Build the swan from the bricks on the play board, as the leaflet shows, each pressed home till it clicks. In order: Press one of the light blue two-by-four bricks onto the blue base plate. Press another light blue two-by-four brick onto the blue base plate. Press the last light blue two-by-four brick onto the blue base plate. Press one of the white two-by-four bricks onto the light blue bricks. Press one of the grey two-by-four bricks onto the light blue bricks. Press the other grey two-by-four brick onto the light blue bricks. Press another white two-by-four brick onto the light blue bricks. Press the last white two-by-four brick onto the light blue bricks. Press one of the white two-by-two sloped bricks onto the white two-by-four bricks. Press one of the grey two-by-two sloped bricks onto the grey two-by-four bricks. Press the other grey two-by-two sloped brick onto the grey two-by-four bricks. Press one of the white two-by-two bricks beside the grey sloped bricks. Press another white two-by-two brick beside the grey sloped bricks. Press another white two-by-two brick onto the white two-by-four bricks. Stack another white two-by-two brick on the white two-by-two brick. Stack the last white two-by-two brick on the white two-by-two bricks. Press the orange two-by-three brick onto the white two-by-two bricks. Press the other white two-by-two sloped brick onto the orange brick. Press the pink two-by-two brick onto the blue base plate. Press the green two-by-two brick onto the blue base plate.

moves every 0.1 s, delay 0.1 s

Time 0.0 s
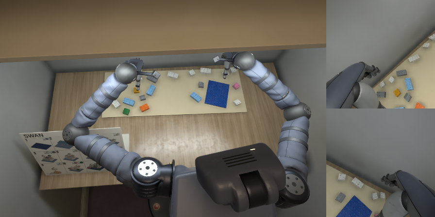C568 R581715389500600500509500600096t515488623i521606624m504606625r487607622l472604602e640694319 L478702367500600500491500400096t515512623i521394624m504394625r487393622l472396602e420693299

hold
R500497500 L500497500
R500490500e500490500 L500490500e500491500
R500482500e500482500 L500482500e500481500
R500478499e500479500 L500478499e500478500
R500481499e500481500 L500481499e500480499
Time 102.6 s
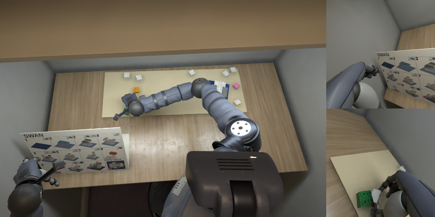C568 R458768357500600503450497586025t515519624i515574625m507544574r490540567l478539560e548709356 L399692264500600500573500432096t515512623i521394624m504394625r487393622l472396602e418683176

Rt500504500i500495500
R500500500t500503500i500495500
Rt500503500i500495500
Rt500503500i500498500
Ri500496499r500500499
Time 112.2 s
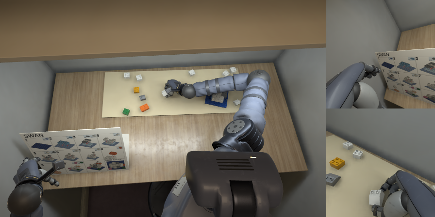C568 R511769381460591490480502598015t515525624i515566625m506544563r490542556l478542551e609693357 L399692264500600500573500432096t515512623i521394624m504394625r487393622l472396602e418683176

R505505501496500518500
R504505501496500516500
R503504501497500513500
R502504500497500509500
hold
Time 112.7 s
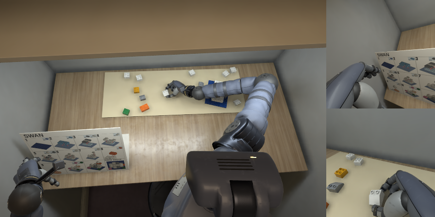C568 R512771381435574485479502598016t515525624i515566625m506545563r490542556l478542551e616694352 L399692264500600500573500432096t515512623i521394624m504394625r487393622l472396602e418683176

hold
hold
R500500500t500507499i501493499
Rt500501500i500500501
R501499501t500499500i500501500
R500498501t500498500i500503500
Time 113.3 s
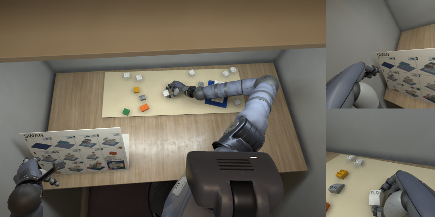C568 R512771381432571484479502598017t515524624i515566626m506545563r490542556l478542551e617695351 L399692264500600500573500432096t515512623i521394624m504394625r487393622l472396602e418683176

R500491500500500501500t500497500i500504499
R499484499500499500500t500495500i500507500m500499503r500499502l500499501
R498485497501493497500t500497500m500499506r501497503l501497503
R496491495503487494500t500498500m500500506r500499506l500499504
R493494491504481491500t500497500i500504500m500500506r500500504l500499503
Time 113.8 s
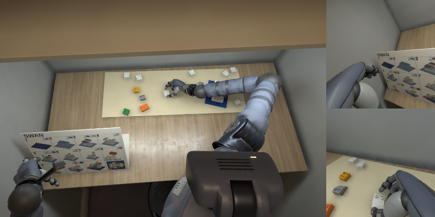C568 R512767380434573481475502597025t515519624i515574626m506544566r490541558l478541552e617690352 L399692263500600500573500432096t515512623i521394624m504394625r487393622l472396602e418683176

R490495487504478490500m500500505r500500503l501499505
R489495485506477491500r500500502
R489496483507476491500m500500502r500500502l501500504
R490496484508475491500r500500502l500500502
R491495487509475491500r500500502e478481514
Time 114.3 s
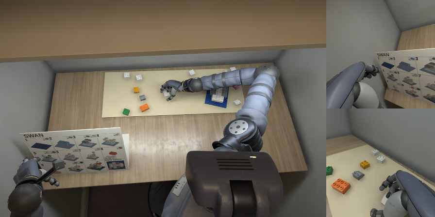C568 R508765373458585467440501580030t515516624i515578626m506544573r490540563l479539558e611683358 L399692264500600500573500432096t515512623i521394624m504394625r487393622l472396602e418683176

R494496492509476492500r500500502
R496496497510476493500
R500497501511476494500
R502496505511475495500
R504496510511475496500
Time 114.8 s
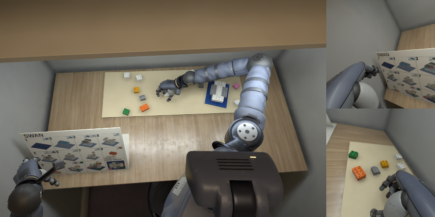C568 R506763370486595471411501546030t515516624i515578626m506544574r490540566l479539560e601674364 L399692264500600500573500432096t515512623i521394624m504394625r487393622l472396602e418683176

R505496513511475498500
R507497515512476499500
R507497516512476500500
R506498514511478500500
R504500511509482501500
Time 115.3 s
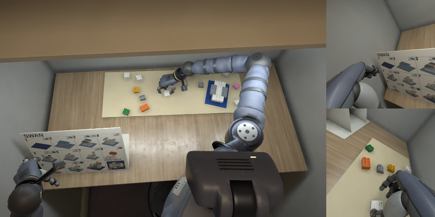C568 R510761378500599489400500502030t515516624i515578626m506544574r490540566l479539560e600675365 L399692264500600500573500432096t515512623i521394624m504394625r487393622l472396602e418683176

R502501507507486501500
R501502503505490501500
hold
hold
R500500500
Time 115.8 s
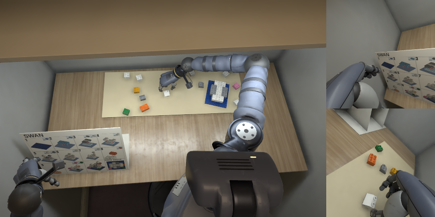C568 R511761381500600500402500479030t515516624i515578626m506544574r490540566l479539560e600677365 L399692264500600500573500432096t515512623i521394624m504394625r487393622l472396602e418683176

hold
R500501500
R500507500500498500500
R500513499500496500500t500503500i500496500
R499515499500497500500t500505500i500494500
R500515500i500494500
R500512501t500504500i500493500
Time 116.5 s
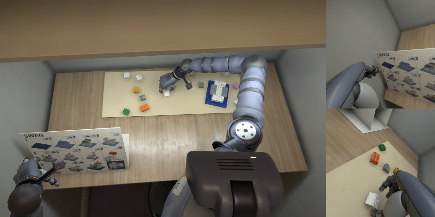C568 R511766381500600500403500476026t515519624i515575626m506544574r490540566l479539560e598679365 L399692264500600500573500432096t515512623i521394624m504394625r487393622l472396602e418683176

R500508500t500504500i500493500
R500504500t500504500i500493500
Rt500504500i500493500
Rt500502500i500495499
Rt501511497i502488496m500500498r500500498l500500498
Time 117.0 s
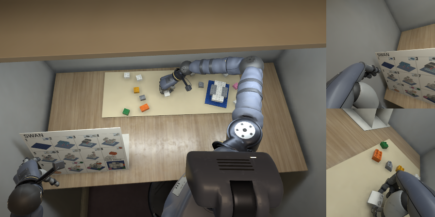C568 R511770381500600500403500476017t515523625i515566626m507544574r490540566l479539560e596681365 L399692263500600500573500432096t515512623i521394624m504394625r487393622l472396602e418683176

R501500500t502519495i504481493m500500497r500500497l501500497
R501492500t502522494i504479493m500500497r500500497e501492501
R502483500500501500500t502523494i503479493m500500497r500500497l501501497e505489500
R507475501500503500500m500500497r500500497
R515471502500505500500m500500497r500500497l500500498
R528472505500507500500m500500497r500500497l500500498
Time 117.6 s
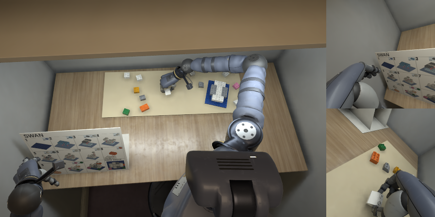C568 R512764381500600500403500478015t515524624i516565625m507544569r490540561l479540555e599677365 L399692264500600500573500432096t515512623i521394624m504394625r487393622l472396602e418683176

R540477507500508499500
R547485508500508500500m500500497r500501497l500501498
R549491508499508500500
R550496508499508500500m500500497l500501498
R549498509500508500500
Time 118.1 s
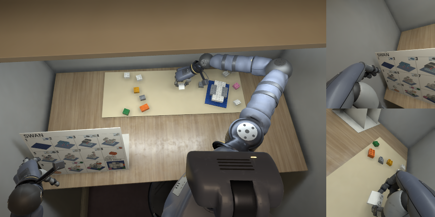C568 R534753385500600500400500492015t515524624i515565625m507544565r490541557l479540552e620671354 L399692264500600500573500432096t515512623i521394624m504394625r487393622l472396602e418683176

R550500509500508499500t503522494m500501499r499501499l500501499
R550500508500508499500e526496475
R550501508500508500500e524498474 Le500502501
R550500509500509500500r500502499e522499474
R550500509500509500500
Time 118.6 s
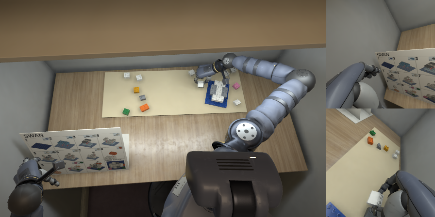C568 R561753388500600500400500507016t515524624i515565625m507545563r490542556l478542551e635668340 L399692264500600500573500432096t515512623i521394624m504394625r487393622l472396602e418684177

R550501508499508500500
R543501508500507500500
R536502506500506499500
R527505505500504499500
R517507503500503500500
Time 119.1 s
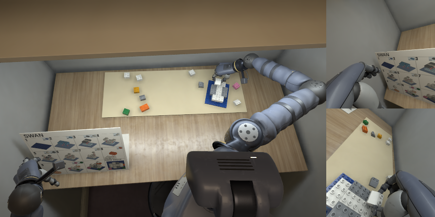C568 R586753392500600500402500522016t515524624i515565625m507545563r490543555l478542551e642668329 L399692264500600500573500432096t515512623i521394624m504394625r487393622l472396602e418684177

R508505501
hold
R500500500500500499500
hold
R499500500
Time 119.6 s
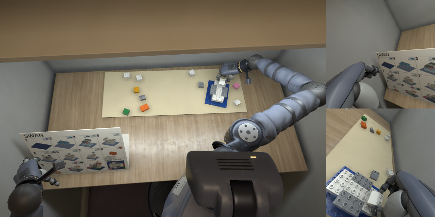C568 R591755393500600500403500525016t515524624i515565625m507545563r490543555l478542551e643668327 L399692264500600500573500432096t515512623i521394624m504394625r487393622l472396602e418684177

hold
hold
R498501501
R497502502501501499500
R497504502
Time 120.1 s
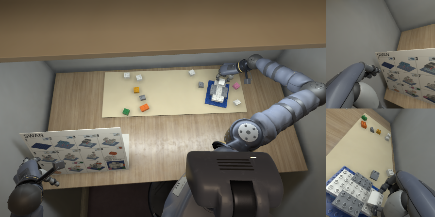C568 R590755393501600500403501525016t515524624i515565625m507545563r490543555l478542551e643668328 L399692264500600500573500432096t515512623i521394624m504394625r487393622l472396602e418684177

R499506500
R500506500
R501505500
R500504500
R500505500
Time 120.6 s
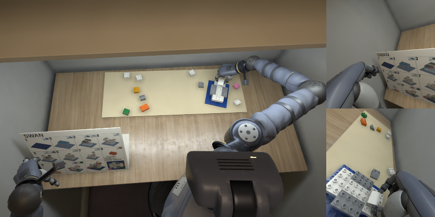C568 R590758394501600501403501525016t515524624i515565625m507545563r490543555l478542551e642669329 L399692264500600500573500432096t515512623i521394624m504394625r487393622l472396602e418684177

R500507499
R500508497
hold
hold
hold
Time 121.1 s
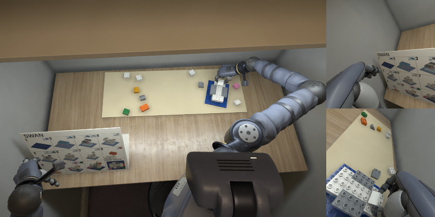C568 R589759393501600501403501526016t514524624i515565625m507545563r490543555l478542551e642669330 L399692263500600500573500432096t515512623i521394624m504394625r487393622l472396602e418684177

R500502500
R500500500t503517496i503484495
R500500500t501506499i501494499
R500500500t499499500i499501500
Rt499498500i499502500
R500500500t500497500i500503500
Rt500496500i500504500
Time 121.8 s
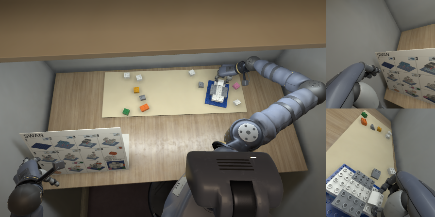C568 R589759393501600501403501525019t515522625i515567626m507545563r490543555l478542551e642669330 L399692263500600500573500432096t515512623i521394624m504394625r487393622l472396602e418684177

Rt500495500i500507500m500499505r500498504l500498504
Rt500498500m500500506r500499503l500499503
Rm500500506r500498506l501498506
Rm499500506l501500503
Rm499499505r500500502l500500503
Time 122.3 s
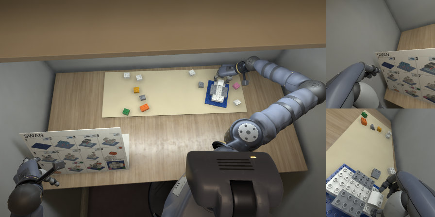C568 R590759393501600501403501525027t515518625i515574626m507545569r490541560l478540555e642669330 L399692264500600500573500432096t515512623i521394624m504394625r487393622l472396602e418684177

Rm500500502r500500502l500500502
R500499500t500501500m500500502r500500502
Rm500500501r500500502
Rr500500502l501500501
hold
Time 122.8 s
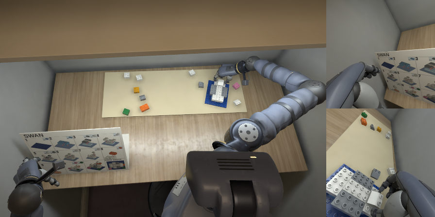C568 R589759393501600501403501525025t515519625i515575626m506544574r490541564l478539559e642669330 L399692264500600500573500432096t515512623i521394624m504394625r487393622l472396602e418684177

hold
Rr500499501
Re502508495
Re504515492 Le500498498
Re504517491
Re503513493
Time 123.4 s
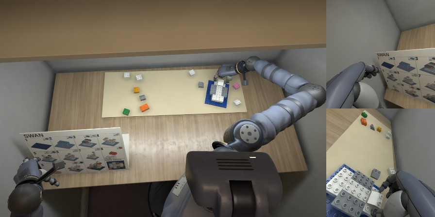C568 R589758394501600501403501525025t515519625i515575626m506544574r490540566l479540559e643672328 L399692264500600500573500432096t515512623i521394624m504394625r487393622l472396602e418684177

Re502514494
hold
hold
hold
hold
R500490500
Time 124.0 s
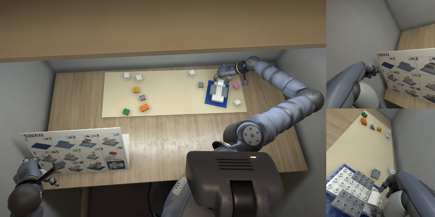C568 R590759393501600501403501525025t515519625i515575626m506544574r490540566l479540559e643677325 L399692264500600500573500432096t515512623i521394624m504394625r487393622l472396602e418683176

R498482500500501500500e504500492
R486486497500509500500e503496495
R474494495500517500500t500497500i500503500
R470499494500519500500
R471500494500518500500e496479511
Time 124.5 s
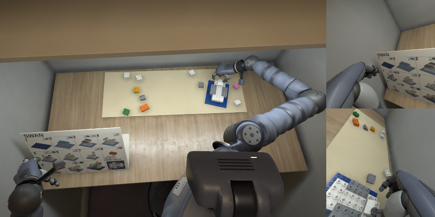C568 R584753393502600501407501538026t515518625i515576626m506544574r490540566l479540559e645675324 L400692263500600500573500432096t515512623i521394624m504394625r487393622l472396602e418683176

R472500494500518500500e492477515 Le500502500
R473500494500517501500
R474500494500517501500
R474500494500517500500
R473500495500517500500
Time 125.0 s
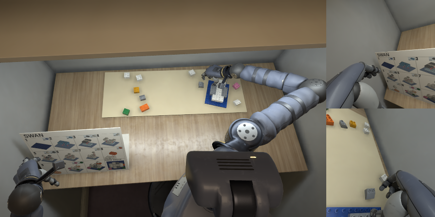C568 R569753390502600500424501565030t515516625i515578626m506544574r490540566l479540559e641667330 L399692264500600500573500432096t515512623i521394624m504394625r487393622l472396602e418684177

R469500495500520500500
R465500494500524500500
R460499494500527501500
R456499493501529501500
R455499492501529500500
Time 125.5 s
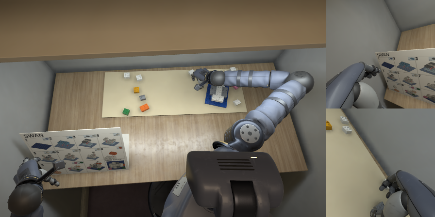C568 R551754387501600499456501590030t515516625i515578626m506544574r490540566l479540559e631671343 L400692264500600500573500432096t515512623i521394624m504394625r487393622l472396602e418684177

R455499492500530500500
R455500491500530500500
R454500491500530500500e422497532
R454500491500529500500
R454499491500529500500
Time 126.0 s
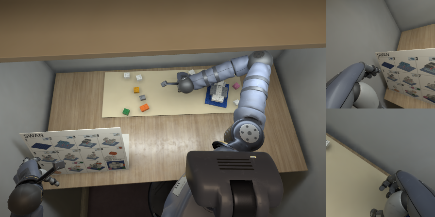C568 R526753383500600499510501600030t515516625i515578626m506544574r490540566l479540559e596670367 L399692264500600500573500432096t515512623i521394624m504394625r487393622l472396602e418684176

R455500490500529500500
R455500491500529500500e431504499
R455500491500529500500e433505493
R454499491500529500500e439510488
R454502490500529500500e443513483
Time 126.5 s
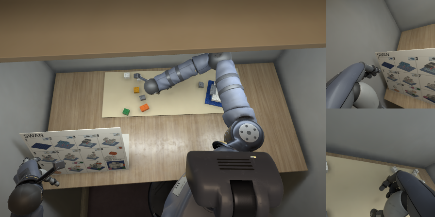C568 R501753379500600500561500579030t515516625i515578626m506544574r490540566l479540559e558673369 L399692264500600500573500432096t515512623i521394624m504394625r487393622l472396602e418684176

R455505491501529500500
R460508493501526500500
R468512494500522501500
R480515496500517501500
R490515499500512500500
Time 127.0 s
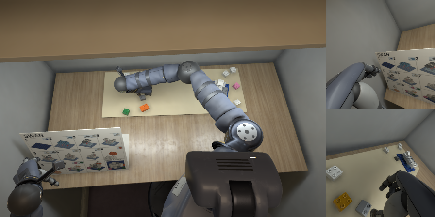C568 R478757374500600500592500540030t515516625i515578626m506544574r490540566l479540559e529682358 L399692264500600500573500432096t515512623i521394624m504394625r487393622l472396602e418684177

R497510500500507500500
hold
R500500501501500501500
hold
hold
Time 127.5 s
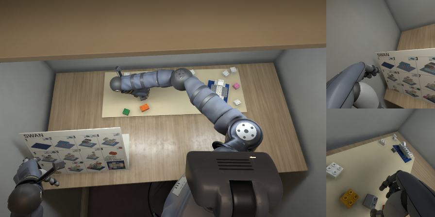C568 R475761374500600500596500529030t515516625i515578626m506544574r490540566l479540559e524686354 L399692264500600500573500432096t515512623i521394624m504394625r487393622l472396602e418684177

R501505500
R501513500500499500500t500503500i500498500
R501517500t500506500i500494500
R500516500
R500512500t500505500i500494500
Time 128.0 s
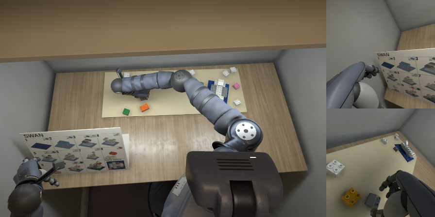C568 R476766374500600500596500529026t515519625i515576626m506544574r490540566l479540559e524689353 L399692264500600500573500432096t515512623i521394624m504394625r487393622l472396602e418684177

R500509500t500505500i500494500
R500505500i500494500
Rt500505500i500493500
Rt500503499i500496499
Rt501511497i501488496m500500498r500501498l500500499
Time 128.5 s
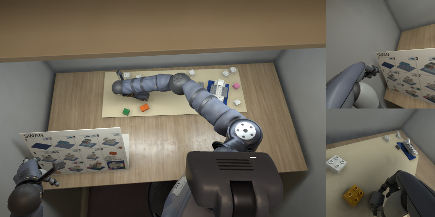C568 R476770374500600500596500530016t515525625i515568626m506544574r490540566l479540559e523691352 L399692264500600500573500432096t515512623i521394624m504394625r487393622l472396602e418684177

R500500500t502518495i503481494m500500497r500500497l500500497
R501494500500498500500t502522493i503479493m500500497r500500497
R501485500500495500500t502522493i503479493m500500497r500500497l501500498e505487508
R506476501500489500500m500500497r500500497l501501498
R513472500500483500500m500500497r500500497l501501498
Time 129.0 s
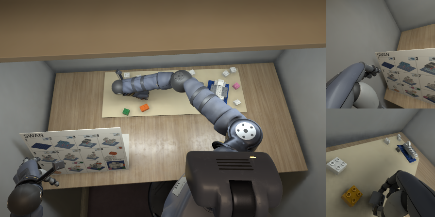C568 R476766374500600500594500535014t515526624i515567625m506544570r490540562l479540556e524689353 L399692264500600500573500432096t515512623i521394624m504394625r487393622l472396602e418684177

R525473501500478500500
R536476502500474500500m500500497r500501497l500500498
R544483502500472500500e552477525
R547490501499471499500m500500497r500501498l500500498e555480520
R548495500499471499500e557484515
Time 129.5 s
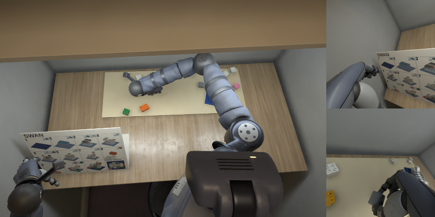C568 R493753375499600501568500573014t515526624i515567625m506544566r490541558l479540553e546676366 L399692264500600500573500432096t515512623i521394624m504394625r487393622l472396602e418684177

R548498501500472500500m500501498r499501498l500501499e560488510
R548499501500472500500e565490505
R549500501499472499500e568492499
R549501501499472499500m500500499r500502499l500501499e573498491
R548500501500472500500e582505481
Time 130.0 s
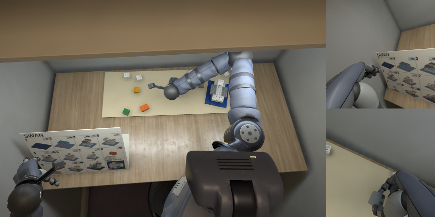C568 R520753375500600500521500598015t515526624i515567625m506545563r490542556l478542551e580669370 L399692264500600500573500432096t515512623i521394624m504394625r487393622l472396602e418683176

R548500501500471501500
R548500501500471500500
R549500501500472500500
R549500502500472500500
R549501502500471500500e559494438
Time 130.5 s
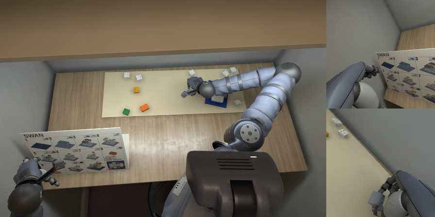C568 R546753375500600499468501595015t515526624i515567625m506545562r490543556l478542551e624671350 L399692264500600500573500432096t515512623i521394624m504394625r487393622l472396602e418684176

R549500502500471500500e543483445 Le500498499
R542500501500476500500
R531499502500481501500
R525499502500484501500
R524500502500485500500
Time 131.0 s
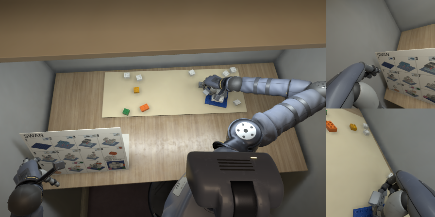C568 R568753375500600499430500571015t515526624i515567625m506545562r490543556l478542551e644662325 L399692263500600500573500432096t515512623i521394624m504394625r487393622l472396602e418683176

R519500501500489500500
R511500500500493500500
R507501500500495500500
R510500502501496499500e483476514
R511500503502497499500t501521494e476471518
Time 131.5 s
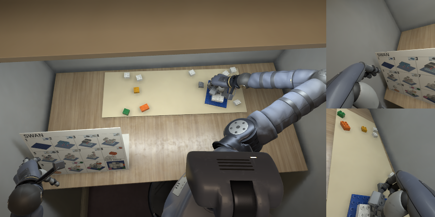C568 R576753375500600500419500559015t515526624i515567625m506545562r490543556l478542551e639647329 L399692264500600500573500432096t515512623i521394624m504394625r487393622l472396602e418683176

R508500501501496500500e470471522
R505501498499495501500
R505502497498495500500
R500500500500500500500
hold
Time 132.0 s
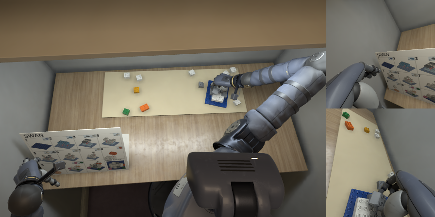C568 R579752376500600501416499555015t514526624i515566625m506545562r490543556l478542551e628636337 L400692263500600500573500432096t515512623i521394624m504394625r487393622l472396602e418683176

hold
hold
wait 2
R500501501501500499500
R500500501502500498500
R501499500502501497500 L500500501
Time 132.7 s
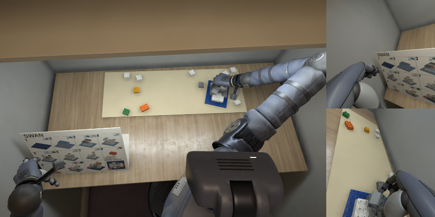C568 R578752376500600503416499554015t514526624i515566625m506545562r490543556l478542551e629636336 L399692264500600500573500432096t515512623i521394624m504394625r487393622l472396602e418683176

R501500498502500497500e529525476
R499500497503499497500e529530474
R499499499503499496500e523529477
R498497500504500495500
R497496500506500494500
